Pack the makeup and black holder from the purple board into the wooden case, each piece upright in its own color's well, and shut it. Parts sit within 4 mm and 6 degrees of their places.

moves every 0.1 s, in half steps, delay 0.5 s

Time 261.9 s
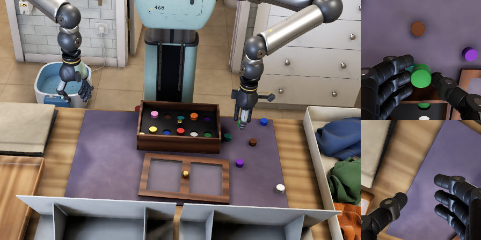C541 R421786604500600500586500550035t500473645i523526647m500526647r477525647e368696650 L567799596500600500497500400023t500521645i523482647m500480647r477482647e626700625

L446540501501464502500e449532466
L466544501501476502500
L487540502498490501500
L498524501
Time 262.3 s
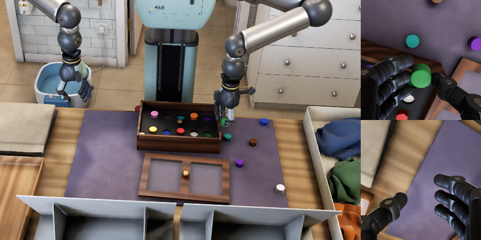C541 R421786604500600500586500550035t500473645i523526647m500526647r477525647e368696650 L551800596500600500530500405023t500521645i523482647m500481647r477482647e613698615

hold
hold
hold
hold
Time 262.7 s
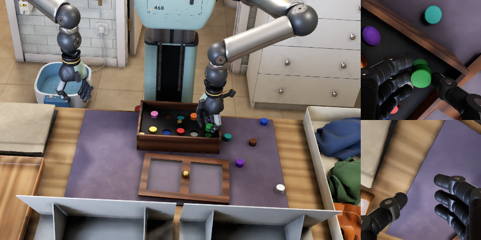C541 R421786604500600500586500550035t500473645i523526647m500526647r477525647e368696650 L541807596500600501549501413023t500521645i523482647m500481647r477482647e605704610

L501502502
L501506502
L501508502
L501506502
L502506503
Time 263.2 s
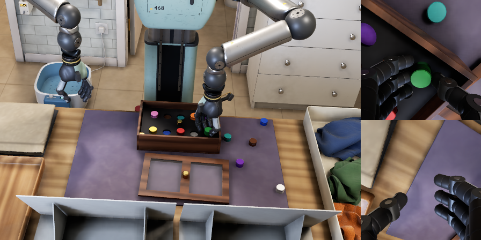C541 R421786604500600500586500550035t500473645i523526647m500526647r477525647e368696650 L541811595500600500550500413023t500521645i523482647m500481647r477482647e605706609

L502504503
L501502502
Lt500500501m500503500
Lm500504500
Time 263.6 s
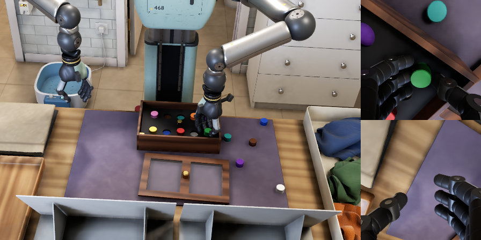C541 R421786604500600500586500550035t500473645i523526647m500526647r477525647e368696650 L541812595500600500550500413023t500521645i523482647m500481647r477482647e604707609

Lm500506499r500499499
Lm500505499
Lm500502500r500499500
Lt500500499m500499500r500500501
Lt500501500i500499500r500500501
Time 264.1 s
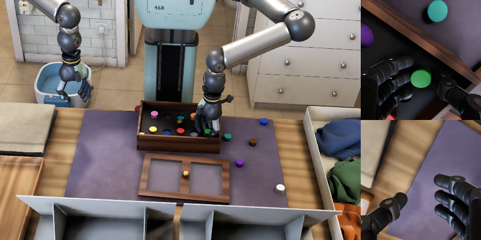C541 R421786604500600500586500550035t500473645i523526647m500526647r477525647e368696650 L541813595500600500550500413024t500522646i523482647m500480647r477482647e604707609

Li500498500m500498499r500499500
Lt500502500m500498500
Lt500504500i500496500m500496500r500496500
L502498503t500508500i500493500m500494500r500493500
L502490503t500508500i500494500
L504472502m500497500
L508454501500502500500t500501500
L524448502500514500500t500498500m500501500
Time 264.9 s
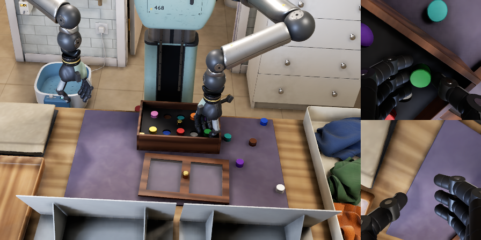C541 R421786604500600500586500550035t500473645i523526647m500526647r477525647e368696650 L541813595500600500550500413027t500522645i523481647m500478647r477481647e604707609

L542452503500526500500t500498500
L561472504500536500500e551474534
L574496505500544500500e557486540
L581512504500548500500e557498542
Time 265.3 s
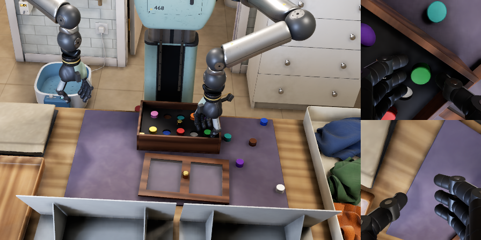C541 R421786604500600500586500550035t500473645i523526647m500526647r477525647e368696650 L541809595500600500550500413039t500530645i523474647m500473647r477474647e606704610

L581522504500550500500
L579532506500550500500
L578536504500550500500
L578540504500548500500
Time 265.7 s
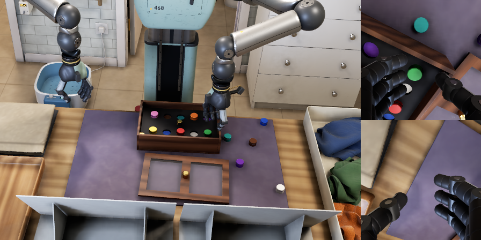C541 R421786604500600500586500550035t500473645i523526647m500526647r477525647e368696650 L551801596500600500530500405037t500528645i523474647m500473647r477474647e616699617

L574542505500546500500
L560538503500538500500e528530531
L542528503500526500500e520526523
L522516503500514500500
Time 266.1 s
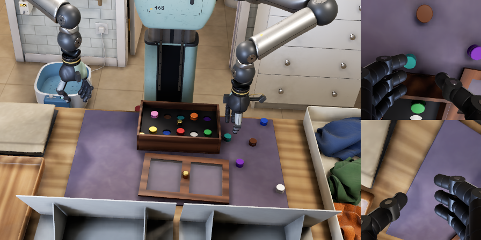C541 R421786604500600500586500550035t500473645i523526647m500526647r477525647e368696650 L568807597500600500494500400037t500528645i523474647m500473647r477474647e628701627

hold
hold
hold
hold
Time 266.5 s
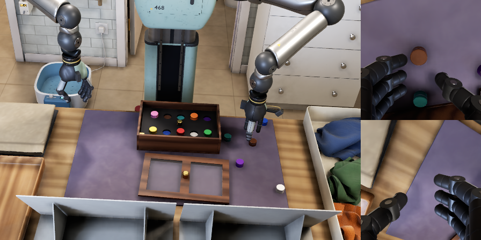C541 R421786604500600500586500550035t500473645i523526647m500526647r477525647e368696650 L583815597500600501464501407037t500528645i523474647m500473647r477474647e635707635

L498508501497500500500
L498516501
L498522504
L500524503
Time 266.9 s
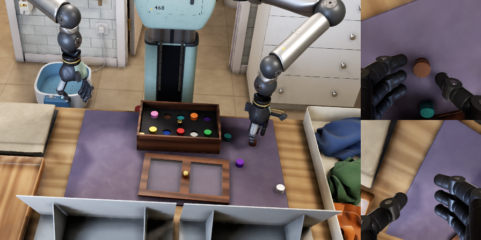C541 R421786604500600500586500550035t500473645i523526647m500526647r477525647e368696650 L585817597500600501460501408037t500528645i523474647m500473647r477474647e635707635

L500520503
L500516503
hold
hold
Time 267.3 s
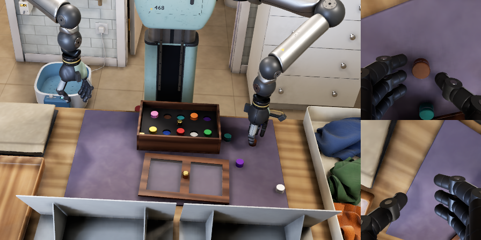C541 R421786604500600500586500550035t500473645i523526647m500526647r477525647e368696650 L584818597500600500460500408037t500528645i523474647m500473647r477474647e635708635

hold
Lt500493500i500508500m500509500r500508500
hold
hold
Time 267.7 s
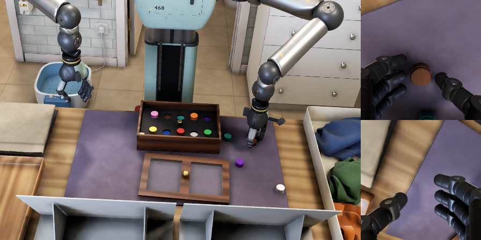C541 R421786604500600500586500550035t500473645i523526647m500526647r477525647e368696650 L584823597500600500460500408037t500528645i523474647m500473647r477474647e634711634

hold
Lt500496500m500504499
Lt500495499m500506498
Lt500494499m500508497
Lt500493498m500509496
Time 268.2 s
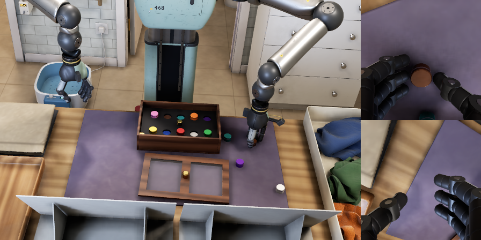C541 R421786604500600500586500550035t500473645i523526647m500526647r477525647e368696650 L584823597500600500460500408026t500523645i523480647m500480647r477480647e634711634

Lt500493497m500510496
Lt500492497m500511496
hold
hold
L497472502500502500500
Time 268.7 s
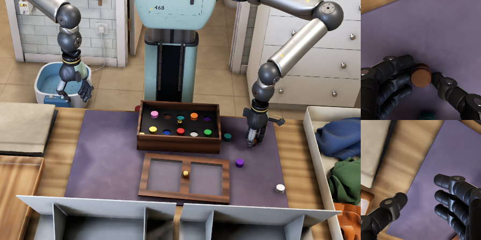C541 R421786604500600500586500550035t500473645i523526647m500526647r477525647e368696650 L584823597500600500460500408023t500522646i523482647m500481647r477482647e634711634

L488446504500504500500
L464430512500512500500
L437426520500522500500
L414432525500530500500e459462456
